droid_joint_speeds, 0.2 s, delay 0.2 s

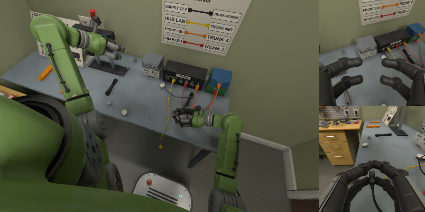R joints -4 -7 21 89 103 -109 50, 448 64 866, 3 93 -37, 100 -3 0, 0, tips 18 -3 146, 18 6 147, -18 11 146, -18 -11 146. L joints 43 -13 96 47 89 -125 89, 544 389 1105, 71 -30 -64, -39 -92 0, 32, tips 18 24 130, 18 -24 131, -18 -24 131, -18 23 131. Torso joints 657. Base. Camera 98 25 1490, 50 19 -84, 35 -94 0

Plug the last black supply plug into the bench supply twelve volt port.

[-0.01, 0.00, 0.00, 0.01, 0.00, 0.01, 0.00, 1.00, 0.000, 0.000, 0.000, 0.000, 0.000, 0.000, 0.000, 0.000, 0.000, 0.000, 0.000, 0.000, 0.00, -0.01, 0.00, 0.00, 0.00, 0.00, 0.00, 0.75, 0.000, 0.000, 0.000, 0.000, 0.000, 0.000, 0.000, 0.000, 0.000, 0.000, 0.000, 0.000, 0.000, 0.000, 0.000, 0.00]
